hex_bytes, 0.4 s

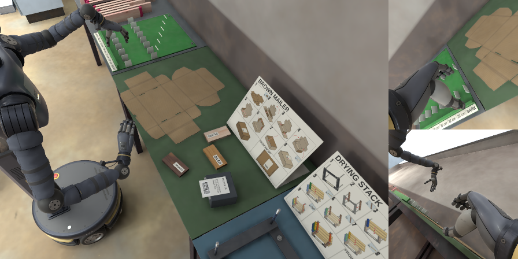R -326 1085 852, 15 28 95, -6 -96 29, 66, tips 15 6 124, 21 87 126, 4 87 125, -12 87 122, -28 91 108. L -422 916 1318, -3 100 3, -91 -2 -41, 86, tips 15 3 125, 21 -97 126, 4 -99 125, -12 -99 122, -28 -98 105. Base. Camera 1933, 0 79 61, 100 0 0

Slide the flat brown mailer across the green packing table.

8B76098438499F3887AA27FF8A28007FF74580180175C80180075E8017FA7498039BD604B487F37AE8B73088017AD7FE7FF8207FC80182B7FE800800800800800800800800800
